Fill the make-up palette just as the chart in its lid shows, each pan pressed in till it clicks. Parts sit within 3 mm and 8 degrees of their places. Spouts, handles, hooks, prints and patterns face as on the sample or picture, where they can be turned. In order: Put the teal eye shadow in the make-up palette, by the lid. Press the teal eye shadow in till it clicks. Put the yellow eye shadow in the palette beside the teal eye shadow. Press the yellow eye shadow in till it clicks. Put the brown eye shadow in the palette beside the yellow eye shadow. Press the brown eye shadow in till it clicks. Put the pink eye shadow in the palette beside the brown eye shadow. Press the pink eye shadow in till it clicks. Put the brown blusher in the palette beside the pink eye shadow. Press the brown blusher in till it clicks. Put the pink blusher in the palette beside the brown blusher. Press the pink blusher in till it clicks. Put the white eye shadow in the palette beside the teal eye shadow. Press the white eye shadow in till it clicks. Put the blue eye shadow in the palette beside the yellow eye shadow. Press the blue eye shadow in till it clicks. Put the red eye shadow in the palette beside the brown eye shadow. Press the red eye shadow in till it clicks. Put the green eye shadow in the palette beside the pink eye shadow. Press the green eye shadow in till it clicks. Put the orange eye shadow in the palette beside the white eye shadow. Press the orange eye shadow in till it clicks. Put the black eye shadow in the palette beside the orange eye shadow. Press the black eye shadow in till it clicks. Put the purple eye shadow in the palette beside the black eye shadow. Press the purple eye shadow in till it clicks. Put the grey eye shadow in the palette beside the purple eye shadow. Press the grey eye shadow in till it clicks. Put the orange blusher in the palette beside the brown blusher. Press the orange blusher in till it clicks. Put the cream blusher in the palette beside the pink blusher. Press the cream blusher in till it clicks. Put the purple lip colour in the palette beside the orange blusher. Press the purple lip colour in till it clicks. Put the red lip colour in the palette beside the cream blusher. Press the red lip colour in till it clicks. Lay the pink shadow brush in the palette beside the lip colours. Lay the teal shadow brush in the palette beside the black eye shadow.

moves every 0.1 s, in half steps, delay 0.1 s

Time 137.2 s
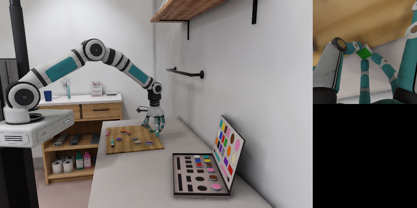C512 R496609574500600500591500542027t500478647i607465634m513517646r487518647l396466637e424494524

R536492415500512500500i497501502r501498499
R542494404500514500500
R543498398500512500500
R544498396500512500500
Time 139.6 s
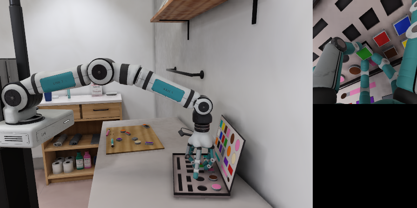C512 R543613466500600500600500494027t500478646i603466637m513517646r487518646l397467638e447516474

R498498499
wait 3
R499502497500502500500
R499506497500504500500
R496510498
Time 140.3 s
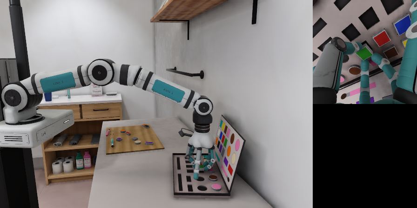C512 R543613466500600500600500493027t500478646i603466637m513517646r487518646l397467638e447517474

R496508498
R496506498
R496504498
hold
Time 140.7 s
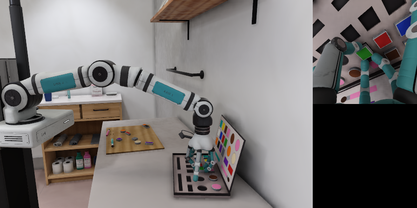C512 R543615466500600500600500492027t500478646i603466637m513517646r487518646l397467638e447518474

R498500499
hold
hold
R496498498t500502499m500499500l496499497
R496500500t500501500m500499500r500499500l499500499
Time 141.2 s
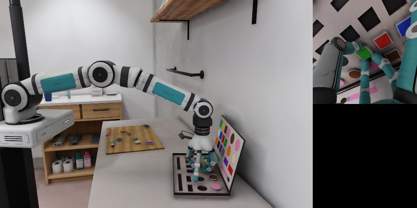C512 R543616466500600500600500492027t500478646i603466637m513517646r487518646l397467638e447518474

Rt500499500m500501500r500501500l500500501
Rm501501500r499501500l501500501
R496500498t500499500l502500501
Rt500499500m501501500r499502500l501500500
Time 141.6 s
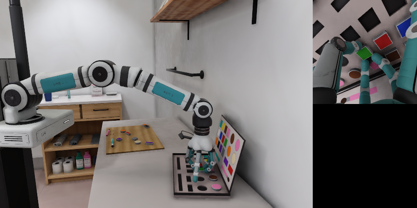C512 R543616466500600500600500492029t500477646i603466637m513518646r487518646l396466637e447518474

Rt500498500m502502500
R496496498t500500501i509497492m500500501r500499501l489497491
R498484499t500504501m497497501r502496501
R498474499t500508500m495493500r505493500
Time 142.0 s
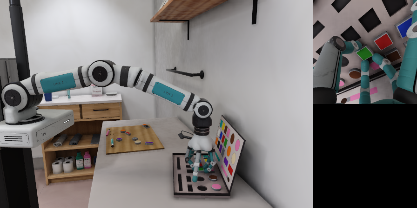C512 R543616466500600500600500492031t500476646i605466636m514519646r487519646l396466636e447518474

R498476499t500511500i504499497m493491500r506491500l497499497
R496486498500498500500t500502499i501500499m498498499r502498499
Rt500503498i497501503m498497498r502497498l502500501
R498496499t500502500i500500501m499498500r502498500l499500499
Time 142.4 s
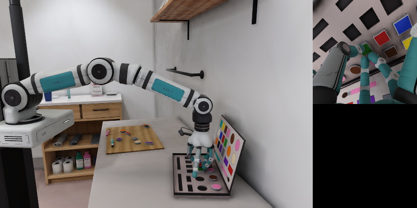C512 R543612466500600500600500493014t500485646i612463629m509512646r491512647l388464630e447515474

R498498499m498497501r502497501
R498500499500498500500t500503501r502497501
R496504498t500502499m499498499r501498499l500499500
R496506498t500503498i498501501m498497498r502497498l504501504
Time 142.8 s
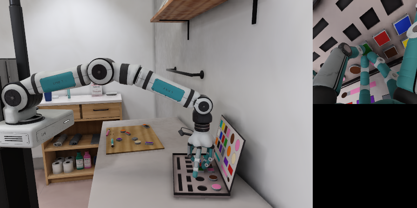C512 R543612466500600500600500494008t500488647i612464630m508510647r493510647l387464629e447516474

R498508499t500501500i501500499m499499499r501499499l501500500
R498510499t500502500i499500500m498498499r502498499l502501502
R498520499t500501500i500500499l502501501
R496534498i499500500l501500501
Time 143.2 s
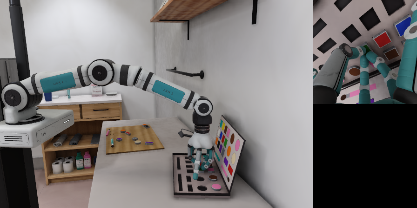C512 R543614466500600500600500494004t500490646i609465633m507508646r493508646l391465632e447517474

R496546500502500501500
R494554499i502499498l500500499
R494556499
hold
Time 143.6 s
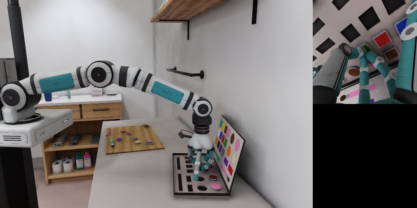C512 R543614466502600500600499494003t500491645i604466636m507506645r493506645l393465634e447519474

Ri503499497l503501502
hold
R493554501
R493542501
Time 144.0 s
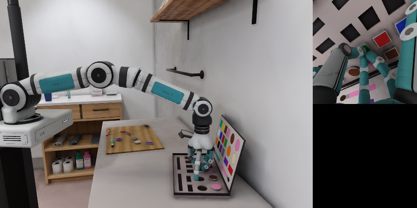C512 R543614466501600500600499494002t500491644i603466637m507506645r493506645l395466635e448519474

R493528501
R493504501
R492480502i504499497
R489462512500496500500t500495501i507498494m501504501r499504501l498499499
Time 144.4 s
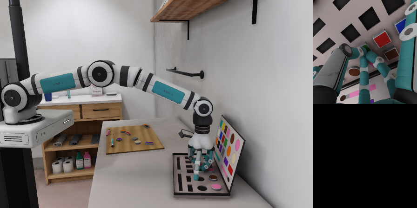C512 R543614466500600500600500494003t500491645i603466638m507507646r493507646l396466636e447518474

R484454525501492498500t500488501m505510501r495510501l495498496
R473470549500490500500t500484501i507498494m508514501r491514501l493498494
R465490572500488500500t500487501i507498494m508512501l493498494
R460498590500488500500i507498494
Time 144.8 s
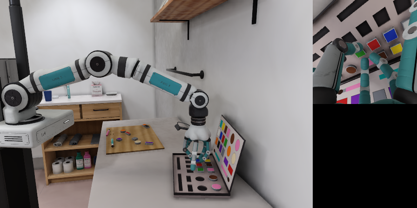C512 R539607475500600500600500500026t500478646i608465634m512516646r488516646l391464632e445509477

R456498599500488500500i503499497
R454498605500488500500t500499500
R454498605502486501500
R455498603502486501500
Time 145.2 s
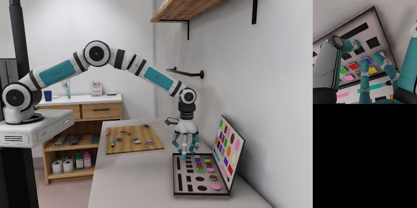C512 R531607497500600500600500510037t500473647i612464630m516522647r484521647l387463629e440499487

R453498602500488500500
R452498604500488500500
R454496605502488501500
R455498603502488501500
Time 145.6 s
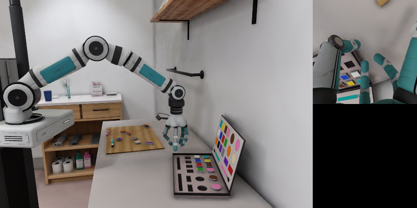C512 R521607520500600500598500519037t500473647i613464629m516522647r484521647l387463629e436494497

R455498603500486500500
R453498602500486500500
R453498602502488501500
R455498603502488501500
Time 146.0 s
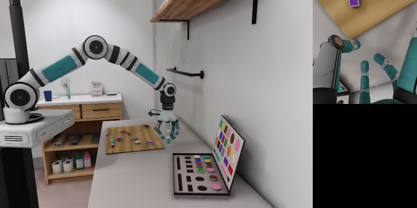C512 R512607543500600500596500529037t500473647i613464629m516522647r484521647l387463629e431492508

R454498605502488501500
R454498605500488500500
R455496603501486498500
R455496603503486499500
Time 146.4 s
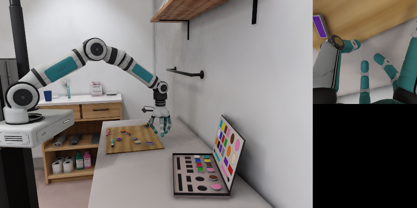C512 R503607566500600499593500538037t500473647i613464629m516522647r484521647l387463629e427494519

R453498602502488501500
R453498602500488500500
R455498603500486500500
R455498603502486501500
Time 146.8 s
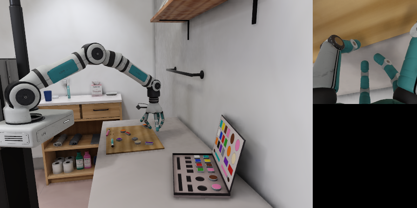C512 R493607589500600499588500547037t500473647i613464629m516522647r484521647l387463629e423498530

R455498603502488501500
R454496600501488498500
R456498597501488498500
R460498585502488501500
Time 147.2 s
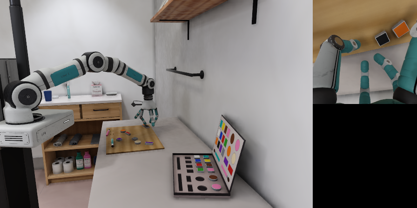C512 R484607612500600500584500555037t500473647i613464629m516522647r484521647l387463629e419508540

R468500571502488501500
R475500553503488499500
R481500535501490498500
R488500518
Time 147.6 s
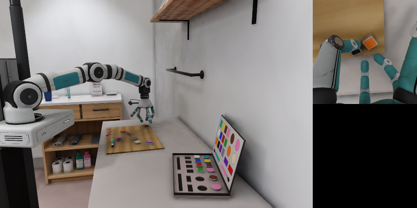C512 R478607627500600500578500562037t500473647i613464629m516522647r484521647l387463629e416521548

R493500508
R497498501502500501500
hold
hold
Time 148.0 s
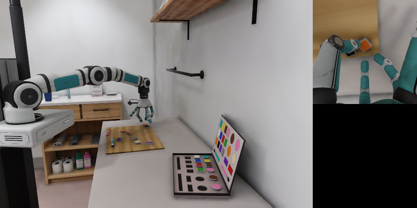C512 R477608629500600500578500563037t500473647i613464629m516522647r484521647l387463629e415525550

hold
R496514498
R496530498500498500500
R496532498
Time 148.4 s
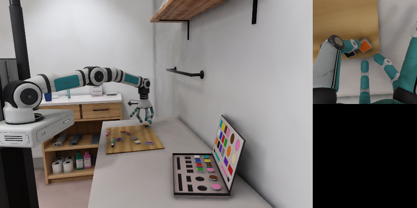C512 R477609629500600500578500563037t500473647i613464629m516522647r484521647l387463629e416526550

R496522498t500502500m498498500r502498500
R497514496t500505500m496495500r504495500
R497506496t500505500
Rt500505500m496495499r504495499
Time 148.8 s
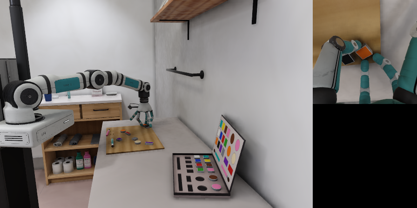C512 R477615629500600500577500564031t500476647i613464629m514519647r486519647l387463629e416530550

Rm499498499r501498499
Rt500503498i498501502m498497498r502497498l503501503
Ri495501504l505502505
Ri495502505l506502505
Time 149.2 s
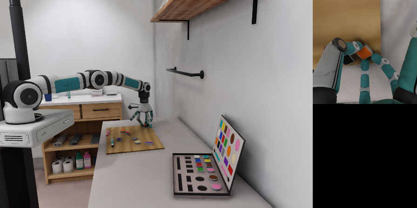C512 R477615629500600500577500564027t500478647i612464630m512517647r488517647l388464630e416531550

Ri495502504m499498499r501498499
Ri496501503
R496498495i498500501l503501502
Ri498501502l503501502
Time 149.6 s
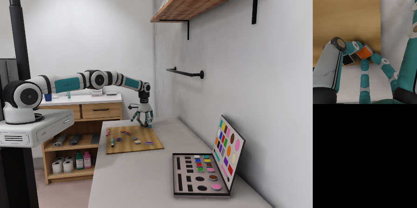C512 R477615629500600500577500564026t500478646i606466635m512517646r488517646l393466634e416531550

hold
hold
R496486498i499500500l501500501
R497476496i501499499
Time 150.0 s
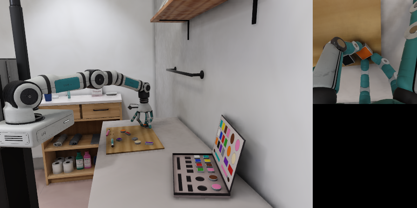C512 R477615629500600500577500564026t500478646i605466637m512517646r488517647l396466636e416530550

R501464487500504500500
R506462476500508500500i499500500
R517468457500510500500
R525482434500512500500
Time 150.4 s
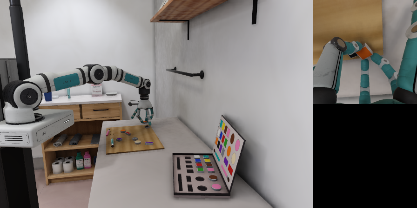C512 R479609626500600500579500561026t500478646i604466636m512517646r488517646l397466637e416523549

R535490416500514500500
R542494404500516500500
R543498398500516500500
R543498398498514499500
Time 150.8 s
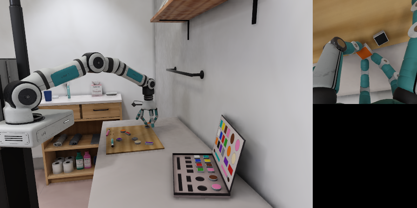C512 R487607607500600501586500552026t500478646i603466637m512517646r488517646l397466637e419509540

R542496400498514499500
R542496400500516500500
R544498399500516500500
R544498399498514499500
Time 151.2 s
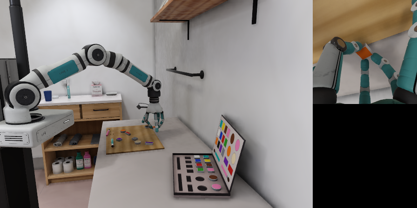C512 R496607585500600501591500541026t500478646i603466637m512517646r488517646l397466637e423499530

R543498398498514499500
R543496398500514500500
R544498399500516500500
R544498399500516500500
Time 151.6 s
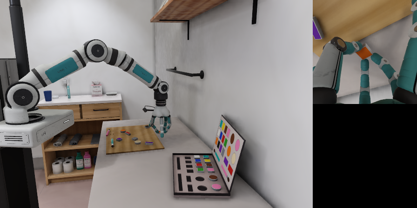C512 R505607566500600500594500533026t500478646i603466637m512517646r488517646l397466637e428495520

R542498400498514499500
R544496401498514499500
R544496401500514500500m500498500r500498499
R544498399500516500500
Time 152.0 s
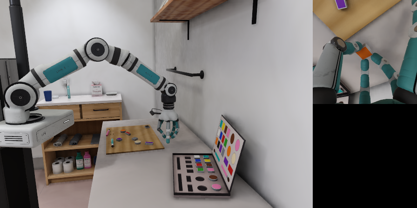C512 R514607544500600500598500522026t500478646i603466637m512517646r488517646l397466637e432494510

R543498398500516500500
R543498398498514499500
R544500401498514499500
R541502406500514500500
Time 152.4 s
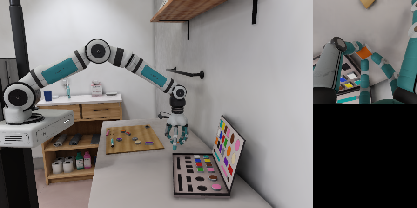C512 R525607519500600500600500509027t500478646i603466637m513517647r487517646l397466637e437496500

R535508416500514500500
R530512430499514497500
R522514448498514499500
R514512462500512500500
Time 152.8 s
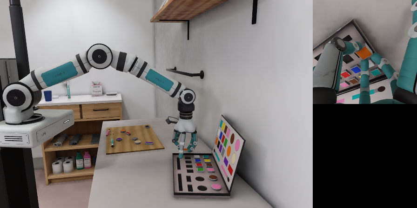C512 R533610502500600500600500499027t500478646i603466637m513517647r487517646l397466637e441502491

R507510479
R502506488
R500502496
hold
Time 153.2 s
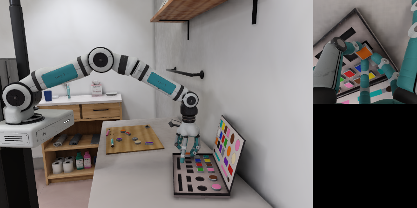C512 R534612498499600500600501495027t500478646i603466637m513517647r487517646l397466637e443505489

hold
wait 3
R497498501
hold
hold
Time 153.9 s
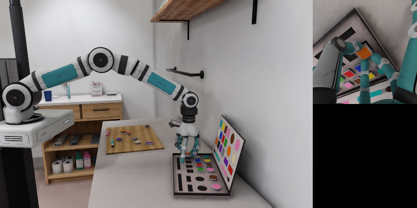C512 R534612499500600500600500495027t500478646i603466637m513517647r487517646l397466637e443505489

hold
R500502500
R501506498500502500500m499498498r500498500
R499508497
R498506499
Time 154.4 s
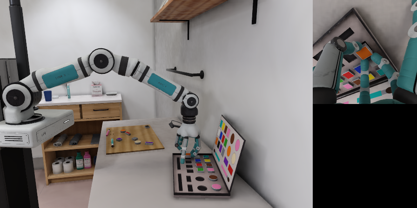C512 R535614499499600500600501494027t500478646i603466637m512517647r487517647l397466637e443506489

R498506499
R498506499
hold
hold
